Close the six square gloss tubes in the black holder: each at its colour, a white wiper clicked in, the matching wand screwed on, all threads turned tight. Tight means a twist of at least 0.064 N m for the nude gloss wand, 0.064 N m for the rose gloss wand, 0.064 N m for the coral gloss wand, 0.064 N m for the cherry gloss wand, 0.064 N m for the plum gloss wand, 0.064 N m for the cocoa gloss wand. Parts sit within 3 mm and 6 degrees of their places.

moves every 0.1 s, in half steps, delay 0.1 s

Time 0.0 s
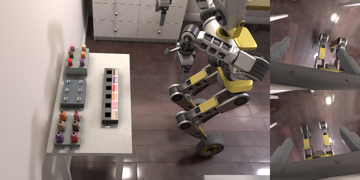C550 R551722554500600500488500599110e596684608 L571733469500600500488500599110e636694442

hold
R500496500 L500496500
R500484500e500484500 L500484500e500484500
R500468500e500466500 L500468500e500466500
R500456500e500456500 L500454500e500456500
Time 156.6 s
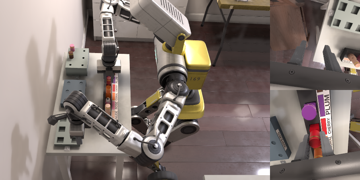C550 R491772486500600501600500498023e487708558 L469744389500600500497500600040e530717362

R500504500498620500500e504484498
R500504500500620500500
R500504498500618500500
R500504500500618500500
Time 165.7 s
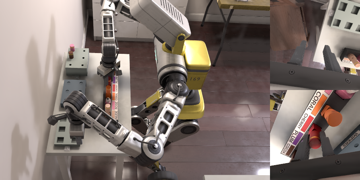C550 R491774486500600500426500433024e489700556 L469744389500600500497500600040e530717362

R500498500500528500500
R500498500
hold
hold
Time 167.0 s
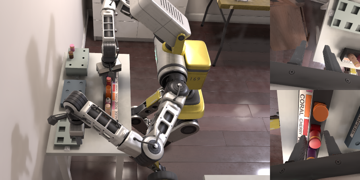C550 R491774486500600500408500460040e489698555 L469745389500600500497500600040e530717362

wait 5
R500482500500466500500
R498464502500430500500
R490456510500404500500
R480460518500392500500
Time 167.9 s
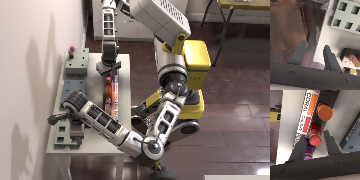C550 R491770486500600500421500439040e489698557 L469745389500600500497500600040e530717362

R467472527500384500500
R457484537500382500500
R453492541500382500500
R451494541500382500500e507518534
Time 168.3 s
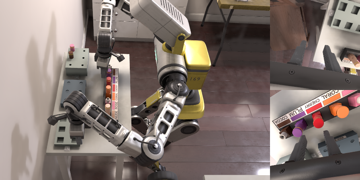C550 R484763492500600500493500400040e490701564 L469745389500600500497500600040e530717362

R451496541500382500500
R453496541500382502500
R453498541500382502500
R451498541500382500500
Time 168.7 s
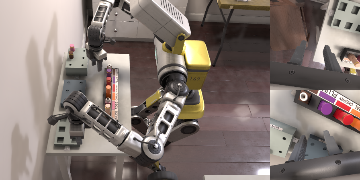C550 R474762501500600500572499430040e492706571 L469745389500600500497500600040e530717362

R453498541502384500500
R455498539500386502500
R455498539500388500500e506508514
R453500539500388500500e506506512
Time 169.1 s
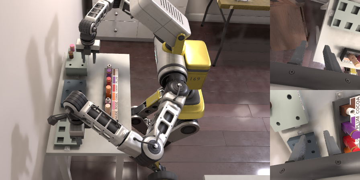C550 R465762509500600500600500498040e493710576 L469745389500600500497500600040e530717362

R453502539500388500500e506508512
R455502539500388500500
R455502539500386502500
R455504539500388502500
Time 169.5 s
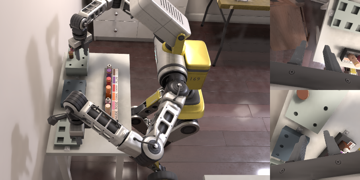C550 R453762518501600500561500579040e494712578 L469745389500600500497500600040e530717362

R445508545500410500500
R433516556502444500500
R443534549502474500500
R471554525500490500500
